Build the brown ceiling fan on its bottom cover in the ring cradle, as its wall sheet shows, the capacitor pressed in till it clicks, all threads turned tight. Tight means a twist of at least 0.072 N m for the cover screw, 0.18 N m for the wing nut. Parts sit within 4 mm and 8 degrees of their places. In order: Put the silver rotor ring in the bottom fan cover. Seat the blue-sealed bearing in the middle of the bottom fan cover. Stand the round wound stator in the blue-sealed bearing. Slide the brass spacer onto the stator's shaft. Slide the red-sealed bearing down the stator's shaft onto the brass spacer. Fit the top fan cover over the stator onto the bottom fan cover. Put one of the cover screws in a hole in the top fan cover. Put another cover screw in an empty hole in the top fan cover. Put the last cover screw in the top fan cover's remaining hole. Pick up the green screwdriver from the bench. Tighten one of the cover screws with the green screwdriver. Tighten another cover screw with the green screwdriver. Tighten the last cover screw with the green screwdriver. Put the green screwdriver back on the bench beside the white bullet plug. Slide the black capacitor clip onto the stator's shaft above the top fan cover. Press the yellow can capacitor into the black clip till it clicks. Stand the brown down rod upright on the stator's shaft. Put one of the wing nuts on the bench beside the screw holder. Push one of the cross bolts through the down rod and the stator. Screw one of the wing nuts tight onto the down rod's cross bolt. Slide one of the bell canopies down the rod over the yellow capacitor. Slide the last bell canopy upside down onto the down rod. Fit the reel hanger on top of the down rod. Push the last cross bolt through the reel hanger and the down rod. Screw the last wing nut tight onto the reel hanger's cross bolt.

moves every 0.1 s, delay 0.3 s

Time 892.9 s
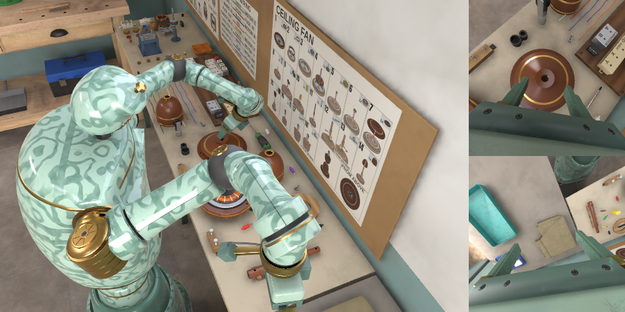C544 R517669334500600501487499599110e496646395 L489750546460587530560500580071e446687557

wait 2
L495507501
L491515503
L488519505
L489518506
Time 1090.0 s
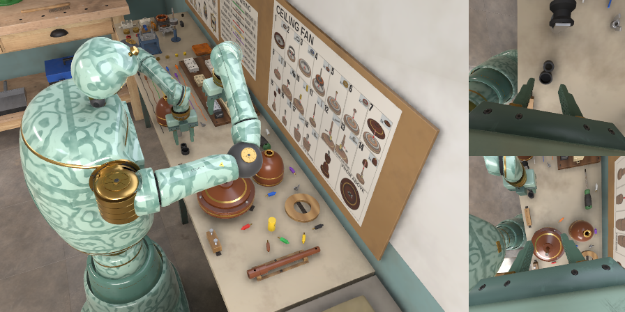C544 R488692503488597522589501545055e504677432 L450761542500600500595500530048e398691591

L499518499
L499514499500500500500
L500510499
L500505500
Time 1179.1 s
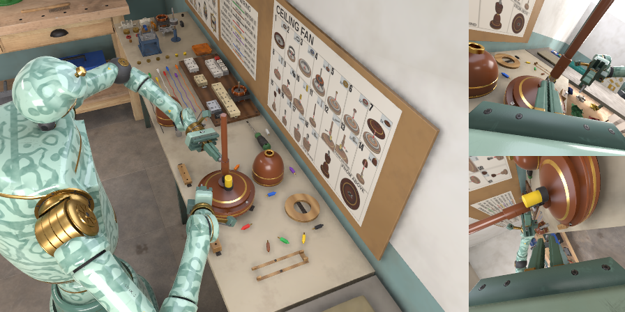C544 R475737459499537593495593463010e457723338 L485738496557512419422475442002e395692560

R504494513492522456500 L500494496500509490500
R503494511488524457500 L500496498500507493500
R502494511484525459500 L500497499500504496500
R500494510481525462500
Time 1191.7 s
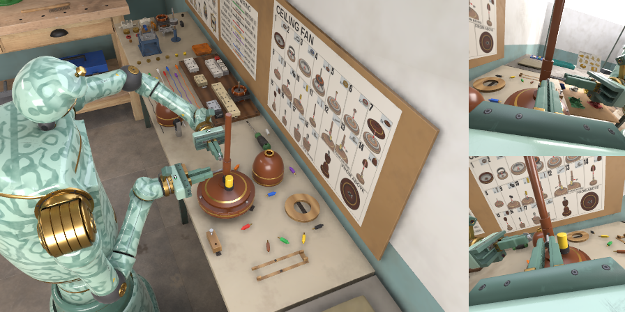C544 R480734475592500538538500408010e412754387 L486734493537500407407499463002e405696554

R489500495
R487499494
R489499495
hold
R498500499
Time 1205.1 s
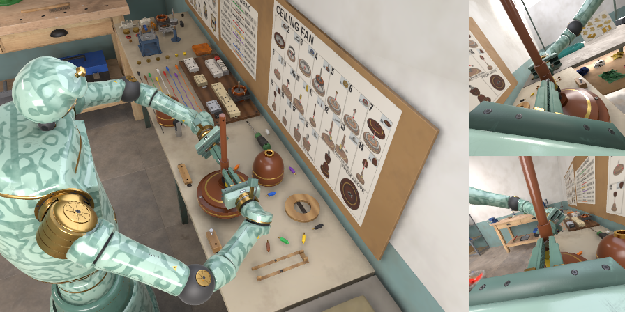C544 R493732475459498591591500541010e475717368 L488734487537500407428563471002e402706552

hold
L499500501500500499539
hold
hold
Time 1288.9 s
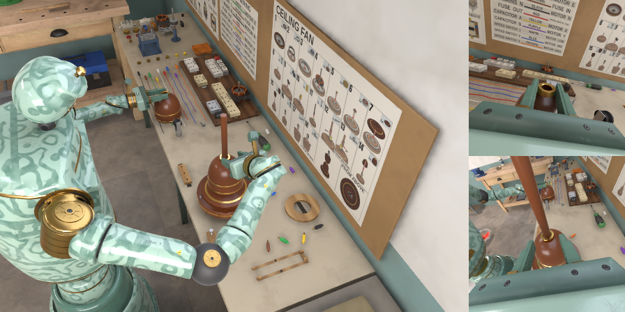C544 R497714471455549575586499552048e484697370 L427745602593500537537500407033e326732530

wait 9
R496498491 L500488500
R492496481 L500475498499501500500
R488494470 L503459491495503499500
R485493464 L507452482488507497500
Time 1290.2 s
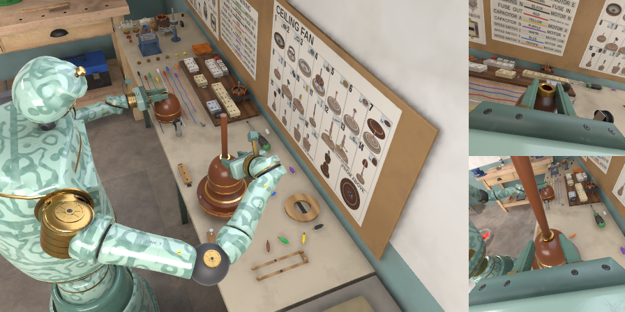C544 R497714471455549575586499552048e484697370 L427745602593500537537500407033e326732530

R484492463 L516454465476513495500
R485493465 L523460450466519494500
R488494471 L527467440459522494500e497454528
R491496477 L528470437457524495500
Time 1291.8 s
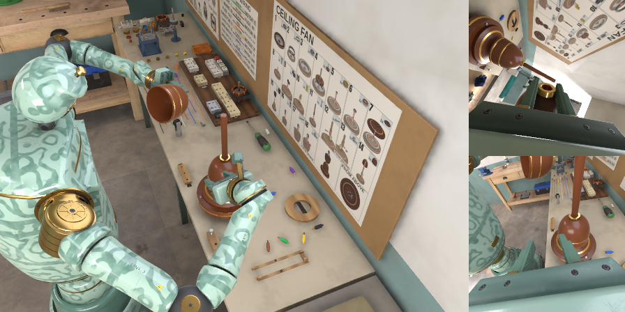C544 R486709445455549575586499552048e475695343 L461694519572504431534410529033e357667568

L519476444482522537500e566464473
L517479450485520534500e559475470
L513483461488516528500e546485473
L510486471492512521500e532495481
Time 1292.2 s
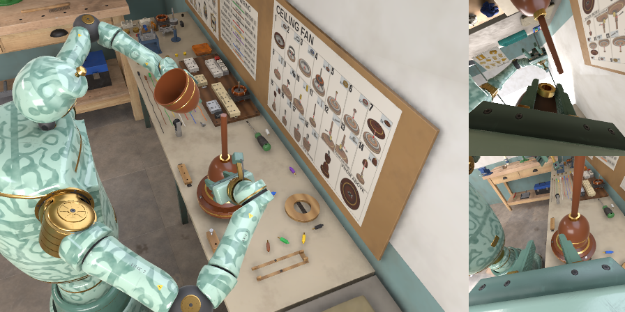C544 R486709445455549574586499552048e476695343 L469685497546504411577448538033e380652564

L506490480494508514500e521505490
L504492486496505509500e512507496
L502496493497503505500
hold
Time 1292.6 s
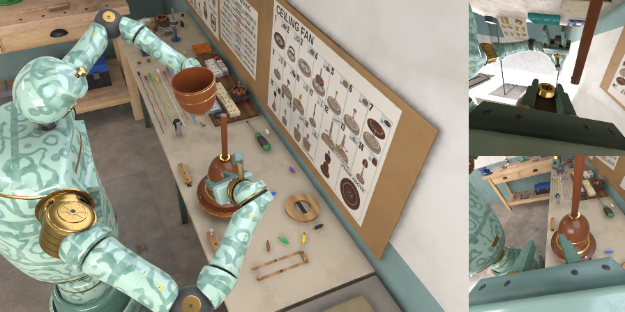C544 R486709445455549575586500552048e476695343 L475678480522502402597491522033e400645553

L499500500
hold
hold
hold
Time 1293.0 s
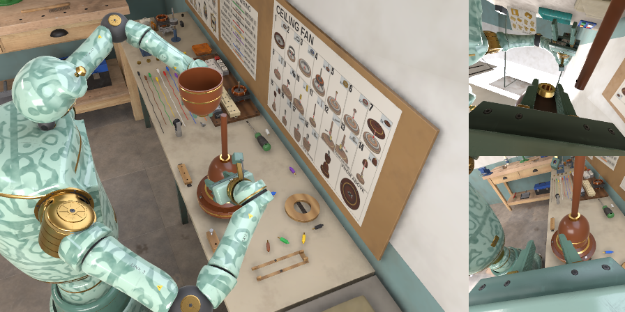C544 R486709445455549575586499552048e476695343 L476676476516500401599501516033e404647551

hold
hold
hold
R499499498
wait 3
L511500502
L523499504e514514496
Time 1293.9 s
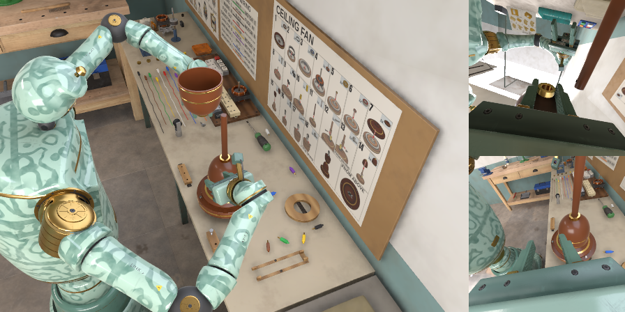C544 R486709444455549575586499552048e475695342 L476676476516500401599500516033e404647551

L529499504e517527499
Re500499500 L527500504500499500500e513533503
L518499504e508525502
L510499503500498500500e504517502
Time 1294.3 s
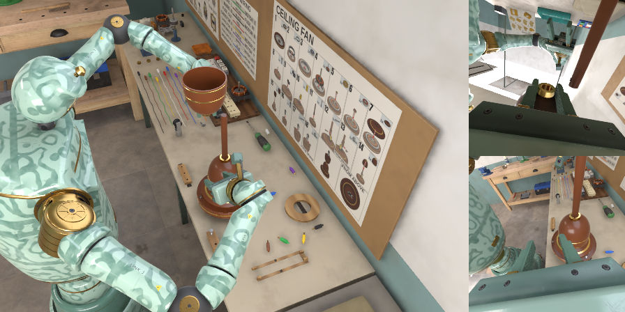C544 R486709444455549575586499552048e475695342 L480676477516500401599500516033e407649550

L504499501e500508502
Le500503501
hold
hold
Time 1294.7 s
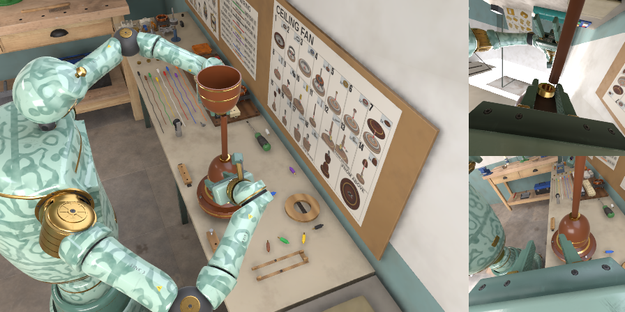C544 R486709444455549575586499552048e475695342 L489676478517500401599500517033e411660551

hold
hold
hold
hold
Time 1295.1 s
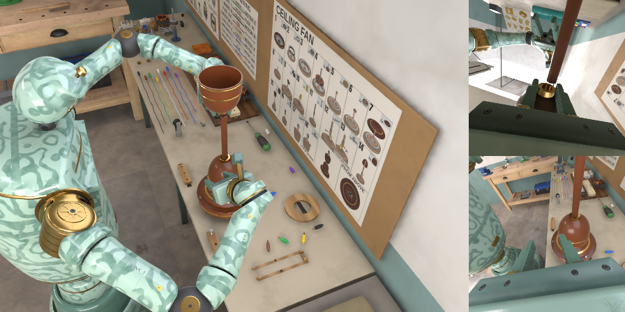C544 R486709444455549575586499552048e475695342 L489676478518500402598500518033e411661551

hold
L501499500500495500500
L503498500500490500500
L504497500500485500500
L504497500500483500500e483492510
L502498501500482500500e481494511
L501499501500482500500
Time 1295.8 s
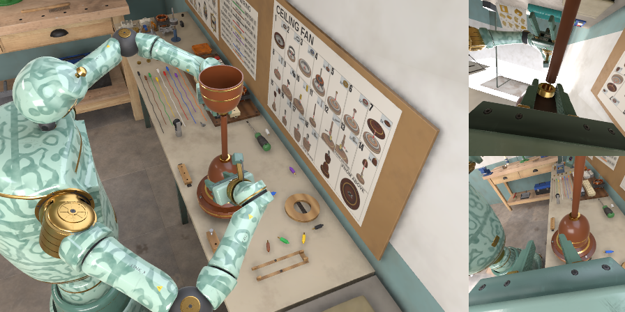C544 R486709444455549575586499552048e475695342 L490676478524500403597500524033e409660553

L500499501500482500500e483503511
L500500501500483500500
L500500500500485500500e488512509
L500499500500487500500
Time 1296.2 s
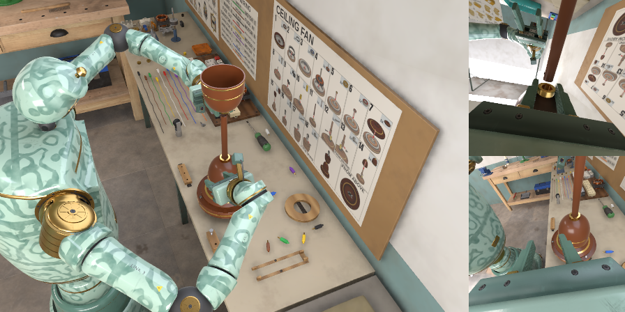C544 R486709444455549575586499552048e475695342 L492675479548500412588500548033e401659557

L499499500500490500500
L499501501500493500500
hold
hold
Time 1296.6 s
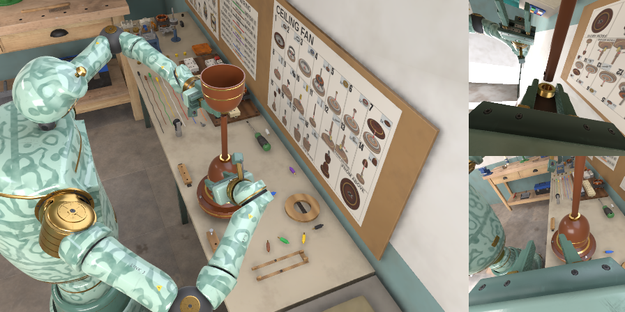C544 R486709444455549575586499552048e475695342 L492675479567500426574500567033e396664561

hold
hold
hold
hold
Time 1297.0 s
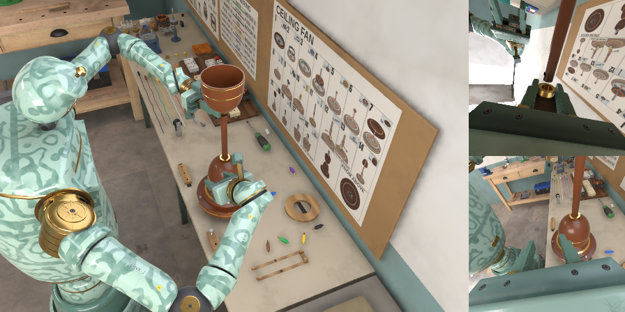C544 R486709444455549575586499552048e475695342 L492675479570500429571500570033e396664561

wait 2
Re501502500 L499498499e500498500
R500499500e502505500 Le500500500
R500498499e504507499 L500498500501500500500e500505502
Re505509499 Le500508502
Re505511500 L499499500e500510503
Re506512500 Le500511503
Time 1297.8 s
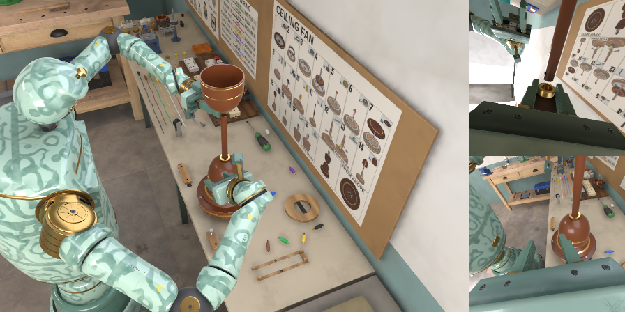C544 R486709444455549575586499552048e476696342 L492675479570500429571500570033e396664561

Re507514500 Le501512503
Re508515501 Le501513503
Re508514501 Le502513503
Re508514502 Le502512503
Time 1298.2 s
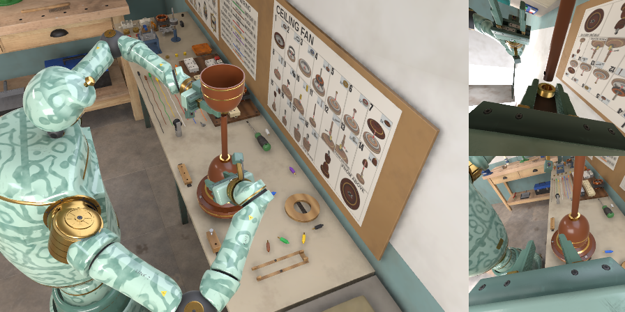C544 R486709444455549575586499552048e479702342 L492675479570501429571500570033e396669563

R499499500e507513502 L499499499e502511502
R500500500e506512502 Le502510502
Re506510501 L500500500e502508502
R499501500e505508501 Le501507501
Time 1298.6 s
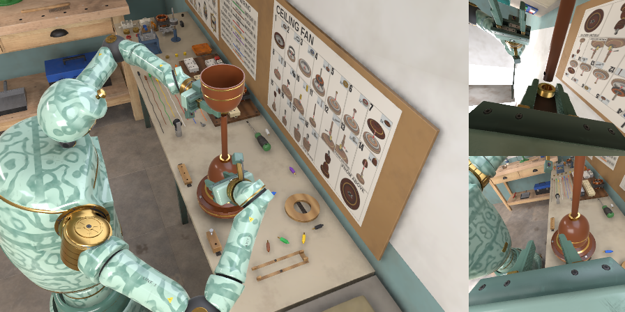C544 R486709444455549575586499552048e481706343 L492675479570501429571500570033e396673564

Re503505501
hold
hold
L499501500
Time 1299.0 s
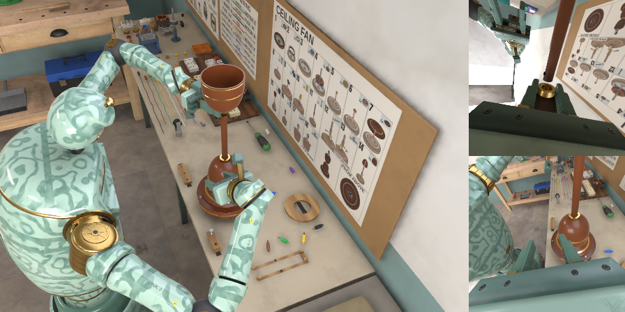C544 R486709444455549575586499552048e484710343 L492675479571500429571500571033e397676564

hold
hold
hold
Re500500499 L499500499e499494498
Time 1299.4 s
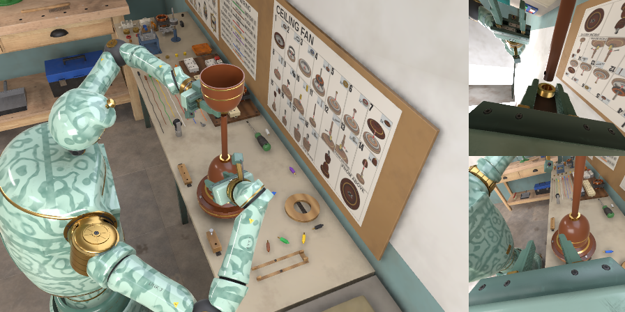C544 R486709444455549575586499552048e484711343 L492675479570500429571500570033e397677564

L499502499e497489496
Le498487495
L500502499
L500502499
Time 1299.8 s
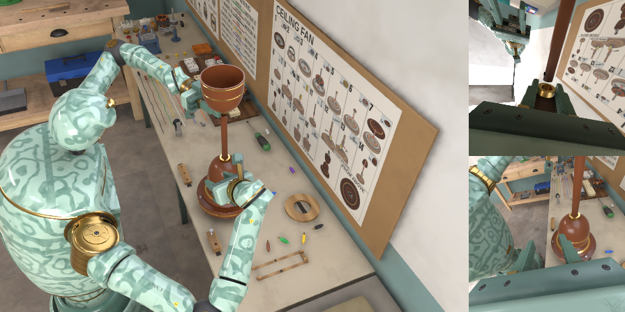C544 R486709444455549575586499552048e484711343 L492676479570500429571500570033e396675564

L499503499499499500500
L499503499
L499502499
L500502500
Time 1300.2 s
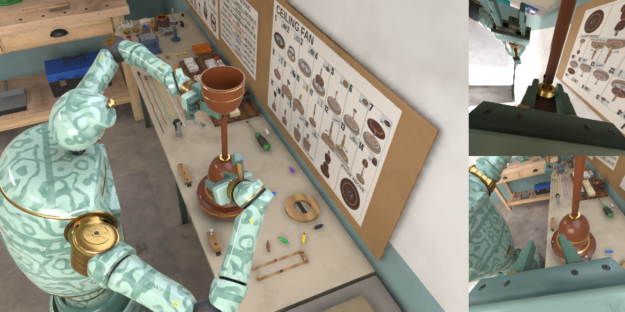C544 R486709444455549575586499552048e484711343 L492676479570500429571500570033e396673563

L500502500
L499502500
L499502499
L499502499
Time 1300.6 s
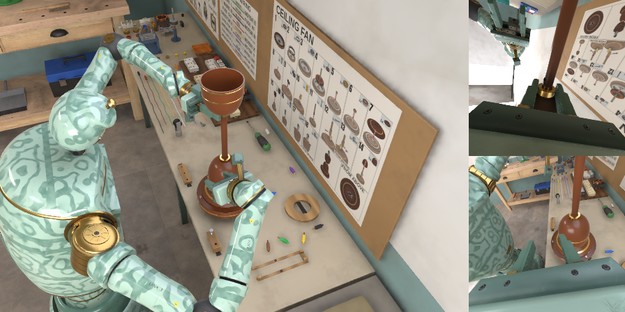C544 R486709444455549575586499552048e484711343 L492678478571500430570500571033e396670562

L499503499
L499503500
L499503500
L499502500
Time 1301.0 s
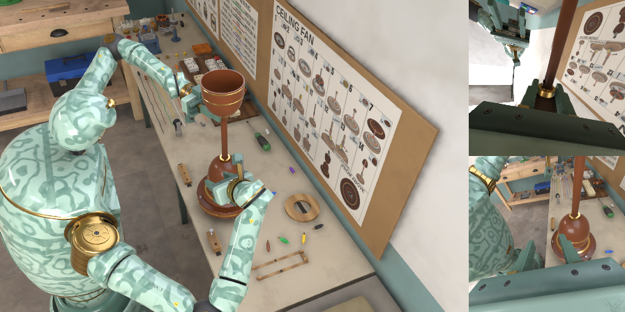C544 R486709444455549575586499552048e484711343 L492679478571500430570500571033e396670562

L499502500
L500502499
L500503499
L499503500
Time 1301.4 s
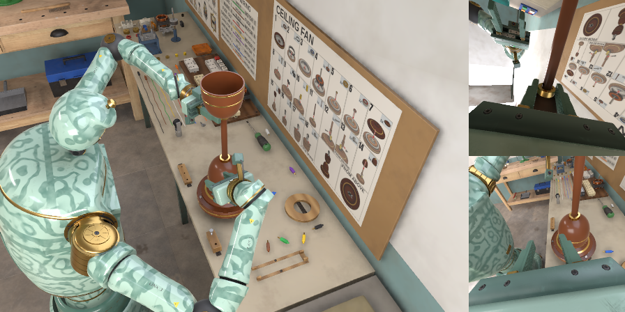C544 R486709444455549575586499552048e484711343 L492680478571500430570500571033e396670562

L499502500
L499502500
L499503500
L499503500
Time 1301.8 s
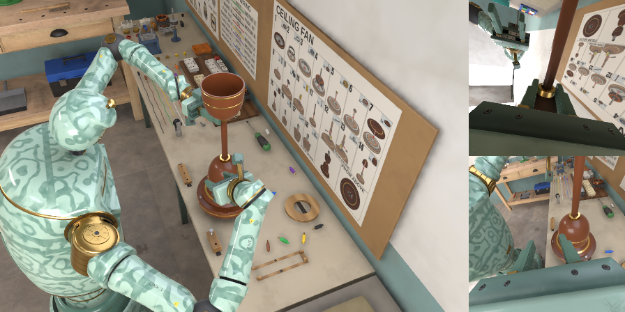C544 R486709444455549575586499552048e484711343 L492682478571500429571500571033e397670562

L500502500
L500502499e502506502
L499502499e501506502
L499501500e501504501
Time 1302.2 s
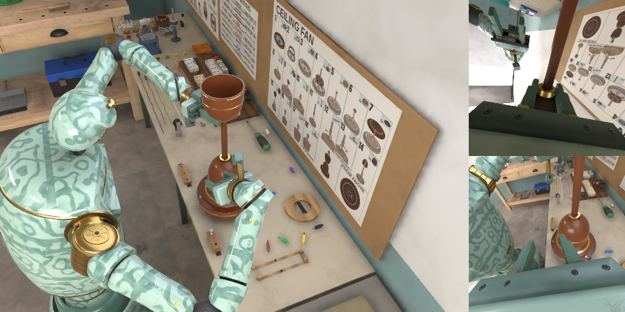C544 R486709444455549575586499552048e484711343 L492683479571500429571500571033e397670562

hold
hold
L499500500
hold
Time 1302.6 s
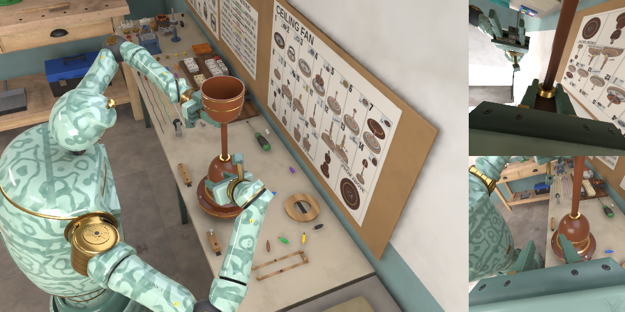C544 R486709444455549575586499552048e484711343 L492684478571500429571500571033e397672562

hold
L499511500
L499524500
L500535500
L500541499
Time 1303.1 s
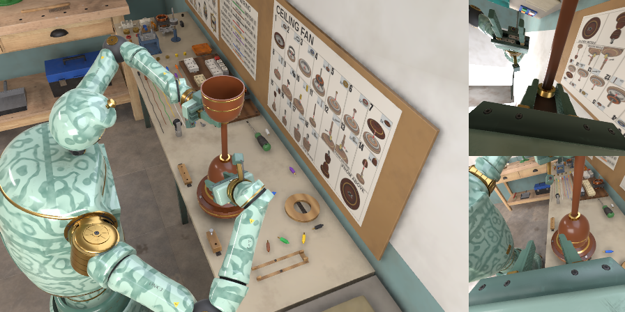C544 R486709444455549575586499552048e484711343 L492684478571500429571500571033e397672562

L499544499
L499543500
L499537500
L499531500e510511498
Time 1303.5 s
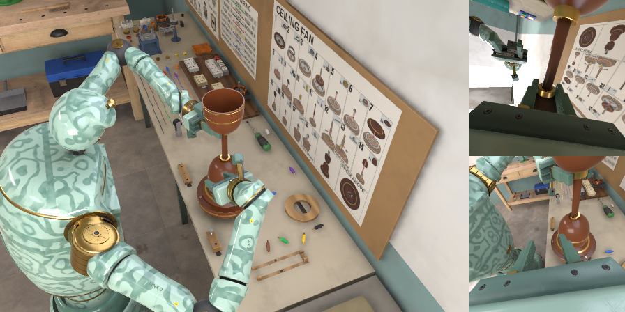C544 R486709444455549575586499552048e484711343 L492697478571500429571500571033e400676563

L499522500e507505498
L499515500
L499508500
hold
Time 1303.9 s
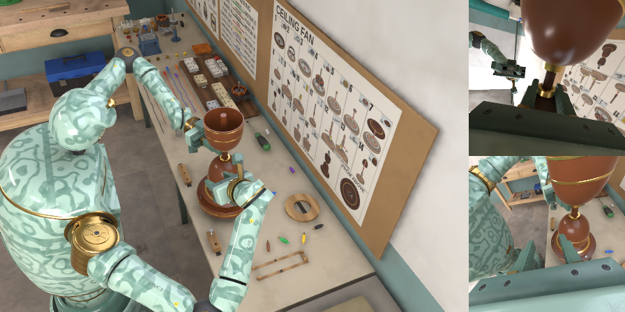C544 R486709444455549575586499552048e484711343 L492713478571500429571500571033e405683563

hold
hold
hold
L499499499500500500510
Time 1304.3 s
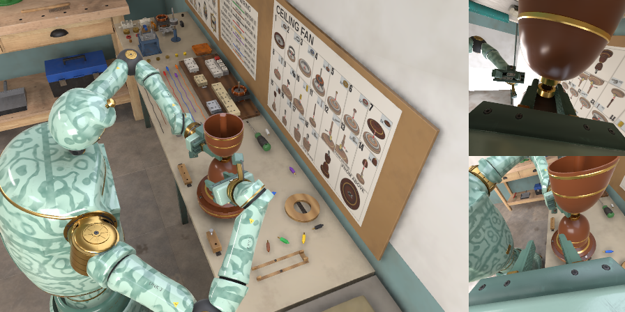C544 R486709444455549575586499552048e484710343 L492718478571500429571500571033e406685562

L499499499500500500506
hold
hold
hold
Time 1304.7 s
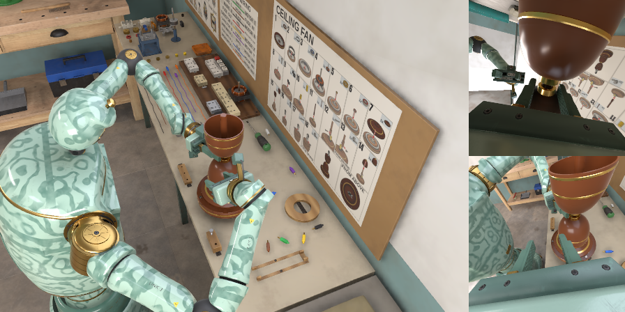C544 R486709444455549575586499552048e484710343 L492718478571500429571500571043e406685562

hold
L500500500
L500502500
L500504500
L499506500
L499506500
L499506500
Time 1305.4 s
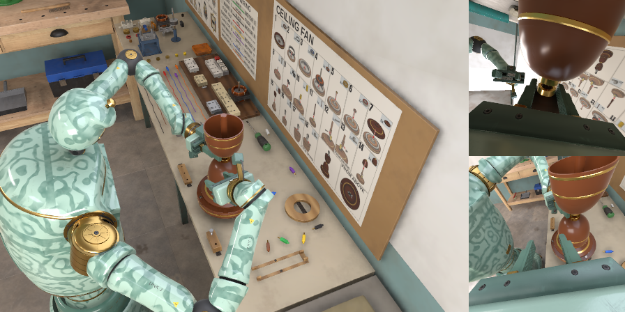C544 R486709444455549575586499552048e484710343 L492718478571500429571500571039e406685562

L500505500
L500504500
hold
L499500500
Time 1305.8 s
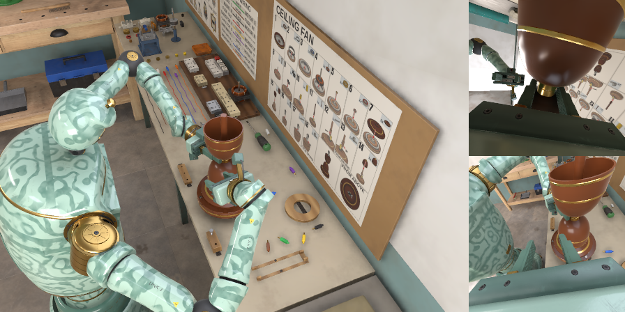C544 R486709444455549575586499552048e484710343 L492721478571500429571500571039e407686562

hold
hold
L499500500500500500505
hold
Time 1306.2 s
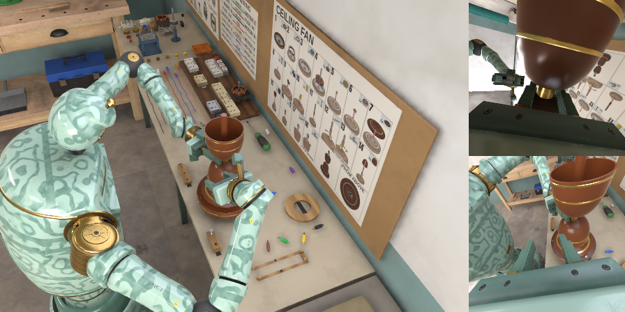C544 R486709444455549575586499552048e484710343 L492722478571500429571500571039e407687562

hold
hold
L492499507500500500506e490496505
L483499517e482492507
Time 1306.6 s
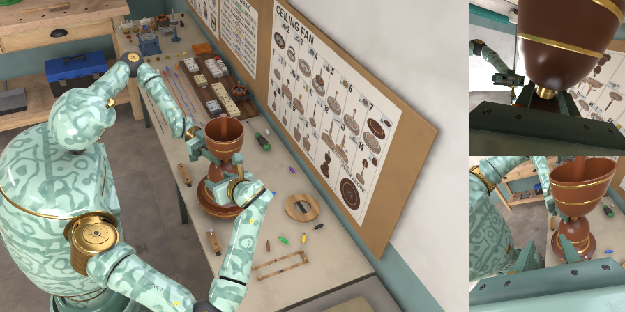C544 R486709444455549575586499552048e484710343 L492722478571500429571500571044e407687562

L472499527e468487512
L465500534502500500500e457488514
L461503541512499497500
L461510546524497495500
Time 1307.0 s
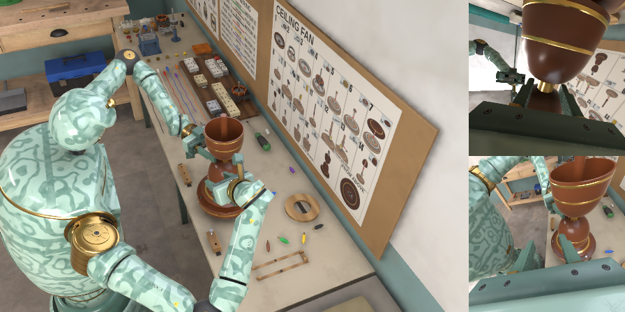C544 R486709444455549575586499552048e484711343 L487722483571500429571500571050e404686564

L466515548538496492500
L471519546547496491500
L476519541548499492500
L479518538545502495500
